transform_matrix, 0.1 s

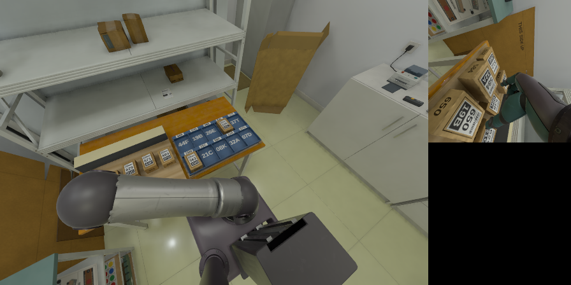R 420 480 861, 62 -3 -79, 4 100 0, 63, tips 15 -6 125, 15 100 126, 7 43 74, -10 40 66, -22 39 60. Base. Camera 4 123 1619, 49 -27 -83, -47 -88 0
matrix: -0.787 0.043 0.615 0.420 0.034 0.999 -0.026 0.480 -0.616 0.001 -0.788 0.861; gripper: 0.063; thumb: 0.015 -0.006 0.125; index: 0.015 0.100 0.126; middle: 0.007 0.043 0.074; ring: -0.010 0.040 0.066; little: -0.022 0.039 0.060
base: 0.000 0.000 0.000

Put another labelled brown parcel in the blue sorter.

matrix: -0.787 0.043 0.615 0.409 0.034 0.999 -0.026 0.526 -0.616 0.000 -0.788 0.858; thumb: 0.015 -0.005 0.125; index: 0.015 0.099 0.126; ring: -0.010 0.040 0.065; little: -0.021 0.039 0.060
